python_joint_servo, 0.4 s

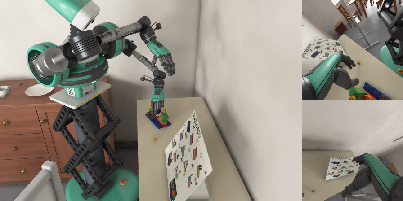R joints 119 3 -91 94 -100 93 -85, 413 122 1218, -1 0 -100, 99 -11 -1, 96, tips 15 -12 123, 21 106 124, 4 106 125, -13 107 122, -28 104 102. L joints -39 58 11 122 85 -53 -59, 278 268 861, 1 -3 -100, -40 91 -3, 37, tips 15 -21 125, 24 -73 126, 6 -73 125, -10 -41 62, -22 -40 56. Torso joints 351. Base. Camera 979 -854 1700, -47 73 -50, 85 53 -2
right.servo_j([2.070, 0.061, -1.585, 1.638, -1.742, 1.624, -1.479])
right.gripper.move(0.096)
right.move_thumb(0.015, -0.012, 0.123)
right.move_index(0.021, 0.106, 0.124)
right.move_middle(0.004, 0.106, 0.125)
right.move_ring(-0.013, 0.107, 0.122)
right.move_little(-0.028, 0.104, 0.102)
left.servo_j([-0.673, 1.015, 0.198, 2.135, 1.476, -0.917, -1.028])
left.gripper.move(0.037)
left.move_thumb(0.015, -0.021, 0.125)
left.move_index(0.024, -0.073, 0.126)
left.move_middle(0.006, -0.073, 0.125)
left.move_ring(-0.010, -0.041, 0.062)
left.move_little(-0.022, -0.040, 0.056)
torso.move(0.351)
base.move(0.000, 0.000, 0.000)

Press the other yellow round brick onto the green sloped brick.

right.servo_j([2.071, 0.062, -1.584, 1.639, -1.741, 1.624, -1.478])
left.servo_j([-0.172, 0.914, -0.298, 2.028, 1.257, -0.993, -0.899])
left.gripper.move(0.038)
left.move_thumb(0.015, -0.020, 0.125)
left.move_middle(0.006, -0.074, 0.125)
left.move_ring(-0.010, -0.041, 0.065)
left.move_little(-0.021, -0.040, 0.059)
